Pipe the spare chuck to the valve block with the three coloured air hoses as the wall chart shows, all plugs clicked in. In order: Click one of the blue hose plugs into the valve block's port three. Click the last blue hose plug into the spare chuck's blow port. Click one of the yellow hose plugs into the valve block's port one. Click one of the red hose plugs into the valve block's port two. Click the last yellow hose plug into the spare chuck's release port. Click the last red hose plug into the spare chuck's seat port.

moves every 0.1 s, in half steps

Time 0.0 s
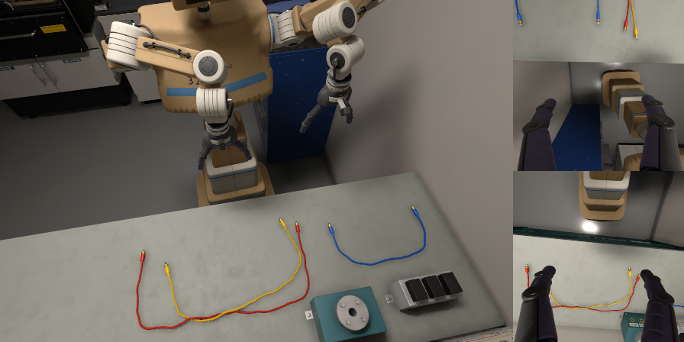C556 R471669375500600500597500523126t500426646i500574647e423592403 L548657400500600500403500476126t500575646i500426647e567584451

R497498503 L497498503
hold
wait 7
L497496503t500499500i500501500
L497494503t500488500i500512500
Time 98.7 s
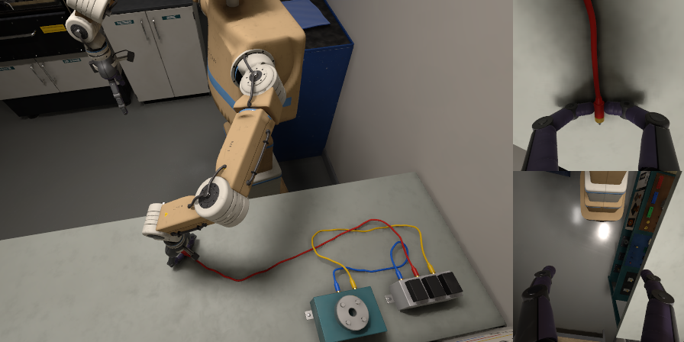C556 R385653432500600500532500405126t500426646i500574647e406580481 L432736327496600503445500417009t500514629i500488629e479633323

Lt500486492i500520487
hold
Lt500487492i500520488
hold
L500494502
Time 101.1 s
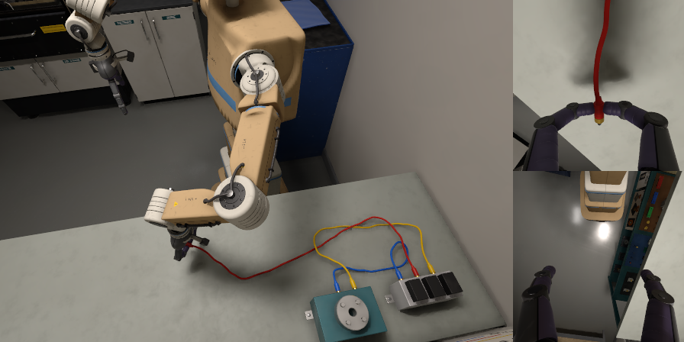C556 R385653431500600500532500405126t500426646i500574647e406580481 L441718328494600501472499404007t500513628i500489629e492624318

L591474514502414501500
L594484515500412502500
L592490516500414500500
L592494518500414500500
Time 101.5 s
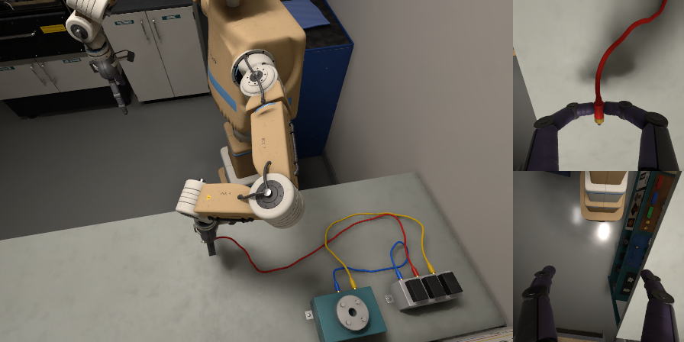C556 R385653432500600500532500405126t500426646i500574647e406580481 L460715330493600497532499405007t500513628i500489629e509620317

L592496518500414500500
L592498516500414500500
L594498515500412500500
L594498515500414500500e569476521
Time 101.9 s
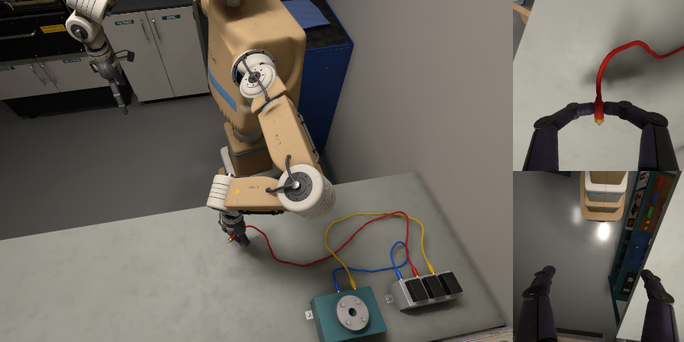C556 R385653432500600500532500405126t500426646i500574647e406580481 L478715333496600493581499441007t500513628i500489629e523615320

L596496515500412500500
L594496515500414502500
L597498511500418500500
L603498501500436500500e577462548
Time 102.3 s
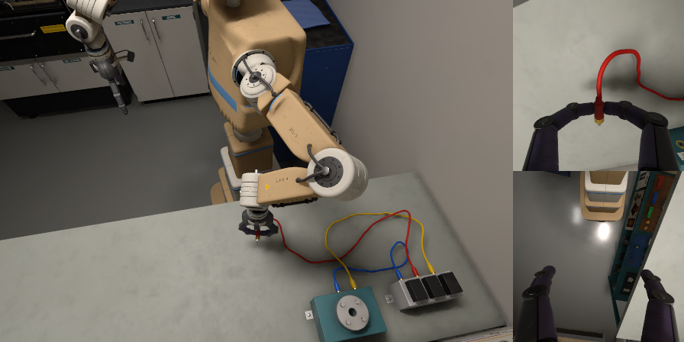C556 R385653432500600500532500405126t500426646i500574647e406580481 L498715335500600492600500497007t500513628i500489629e537609326

L612498488500456500500e587458564
L614500470500478500500e582462571
L610502450
L597504430498498500500
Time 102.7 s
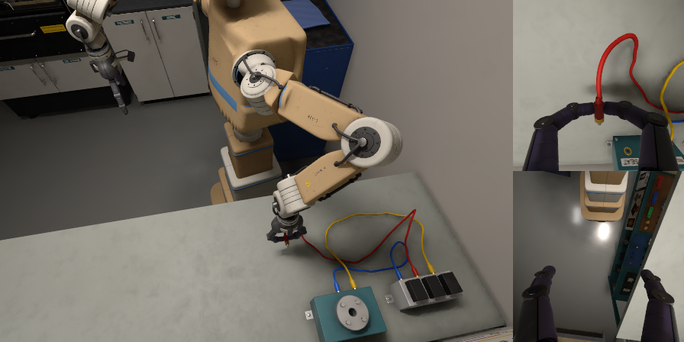C556 R385653432500600500532500405126t500426646i500574647e406580481 L520715329502600492598500518007t500513628i500489629e553602339

L588508418
L573518417
L562528422
L547532436
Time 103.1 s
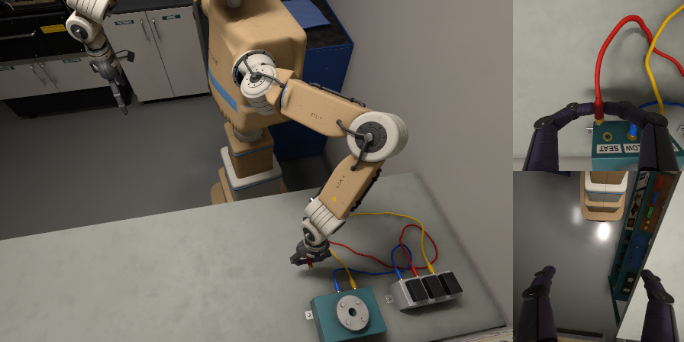C556 R385653432500600500532500405126t500426646i500574647e406580481 L536720312501600492598500518007t500513628i500489629e554602341

L532532452
L521528466
L512518479
L508508490
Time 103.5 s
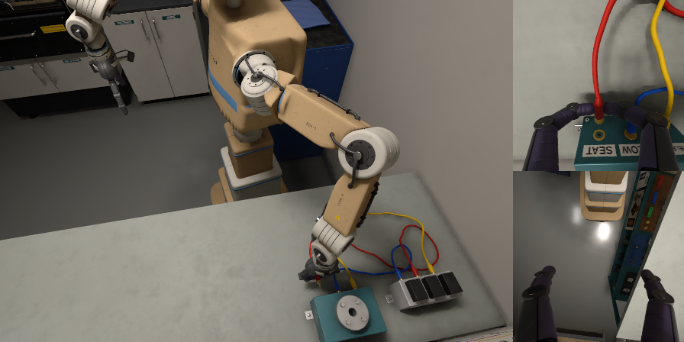C556 R385653432500600500532500405126t500426646i500574647e406580481 L541726304501600491598500518007t500513628i500489629e551607336

hold
hold
hold
hold
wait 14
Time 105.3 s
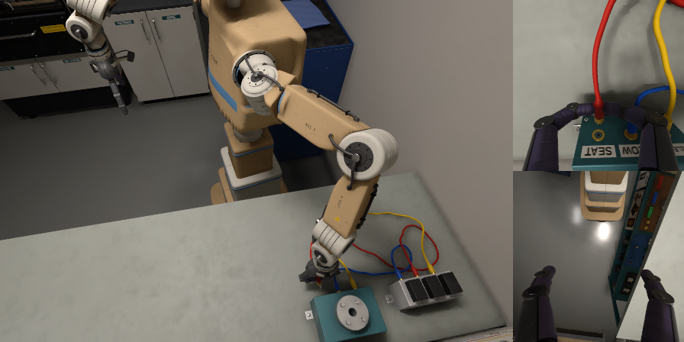C556 R385653432500600500532500405126t500426646i500574647e406580481 L541726303502600491598500518007t500513628i500489629e551607336

L501496496498500500500
L504498489496500499500
L505498485496500499500
L505498485496500499500
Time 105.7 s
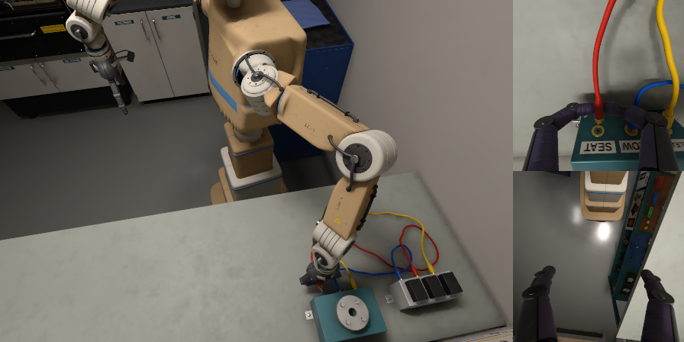C556 R385653432500600500532500405126t500426646i500574647e406580481 L542726301502599489598500518007t500513628i500489629e550608336

L501496487
L502496489e500510498
L502496491e497508497
L503496493
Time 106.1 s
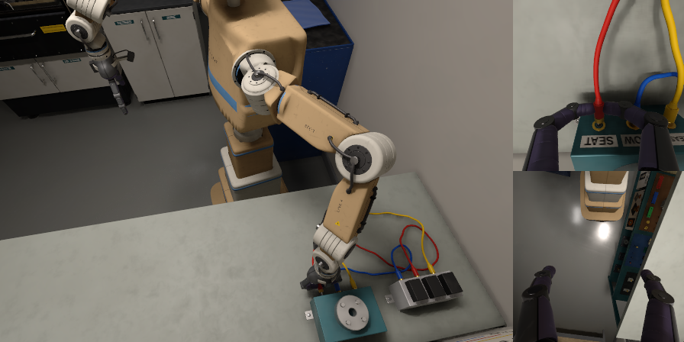C556 R385653432500600500532500405126t500426646i500574647e406580481 L542726298502599488598500518007t500513628i500489629e550609335

L505496495
L503496493
L503498493
L504498491
